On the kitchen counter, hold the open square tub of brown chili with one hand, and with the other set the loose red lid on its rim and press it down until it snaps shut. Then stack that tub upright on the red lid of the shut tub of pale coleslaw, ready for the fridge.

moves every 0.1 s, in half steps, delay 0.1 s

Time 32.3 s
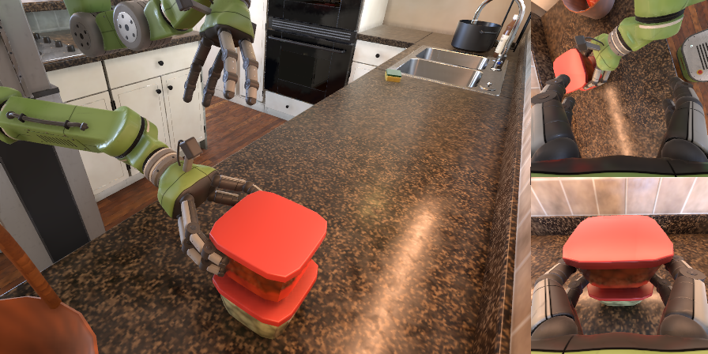C536 R497583328578532446444500417108t518437648i518561647m482553647r482445647e372554379 L482549373487585449445536575126t519577645i518423644m482422644r482577644e434535440

R498516496
R498520498500500498500
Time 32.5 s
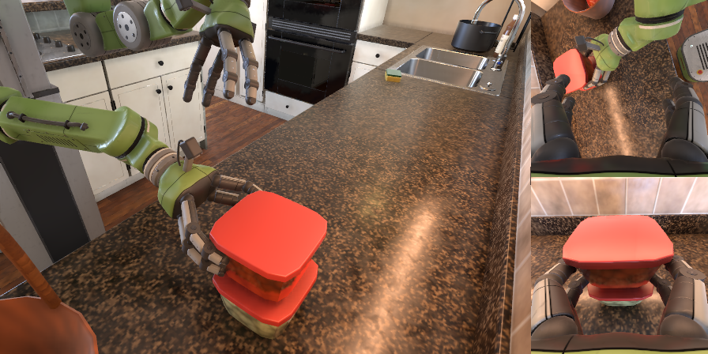C536 R497585328578532446444499417108t518437648i518561647m482553647r482445647e373555378 L482549373487585449445536575126t519577645i518423644m482422644r482577644e434536440

R496514500
hold
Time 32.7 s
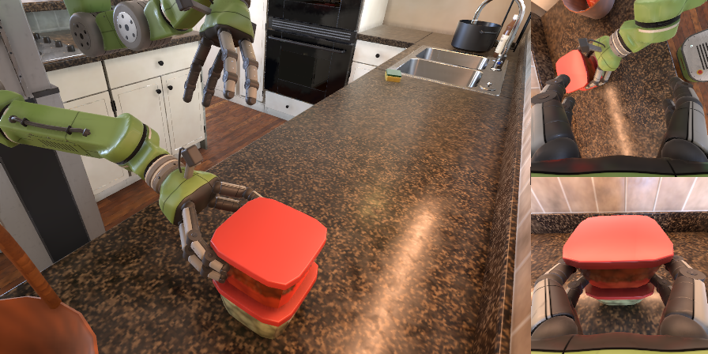C536 R497587328578532446444500417108t518437648i518561647m482553647r482445647e373556378 L483549373486585449445536575126t519577645i518423644m482422644r482577644e434536440

hold
R496496502
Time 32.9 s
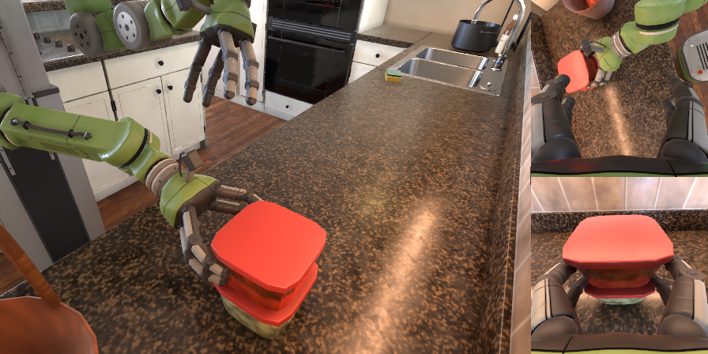C536 R497588328578531447444500417108t518437648i518561647m482553647r482445647e373556378 L483549373486585449445536575126t519577645i518423644m482422644r482577644e434535440

hold
R498498500t500525503i500458499m500472498r500529498
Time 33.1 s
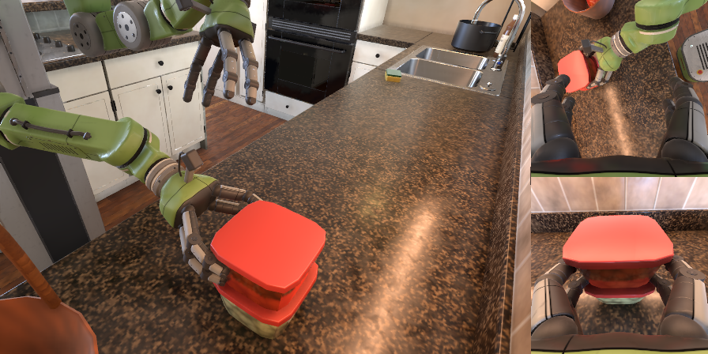C536 R497588328578531446444500417108t518437648i518561647m482553647r482445647e373556378 L482549373487585449445536575126t519577645i518423644m482422644r482577644e434536440

Rt500508502i500486502m500490501r500510501
Rt500499500i500501500m500501500r500499500
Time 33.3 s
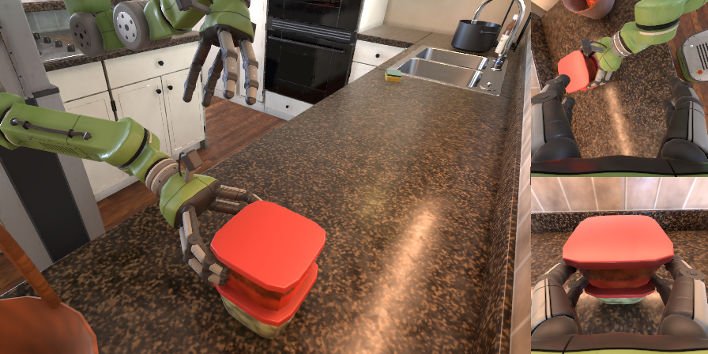C536 R497588328578531446444500417109t518436648i518561647m482553647r482445647e373556378 L482549373487585449445536575126t519577645i518423644m482422644r482577644e434535440

Rt500499500r500499500
Rt500499500i500502500m500502500r500499500
Rt500499500i500502500m500502500r500498500
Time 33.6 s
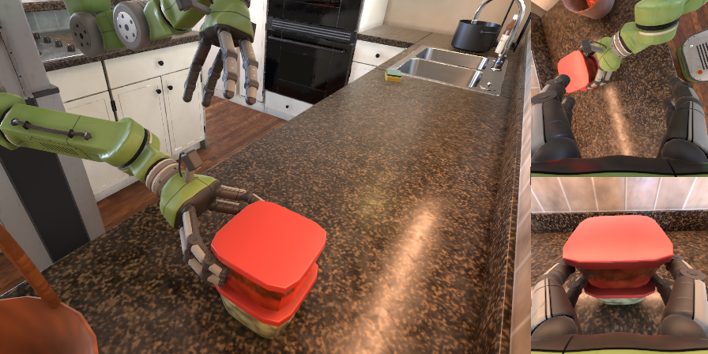C536 R497587328579531446444500417114t518434647i518564647m482556647r482442647e373556378 L482549373487585449445536575126t519577645i518423644m482422644r482577644e434535440

Rt500496499i500505500m500507500r500493500
Rt500493499i500509500m500516500r500486500
Rt500495500m500513500r500488500
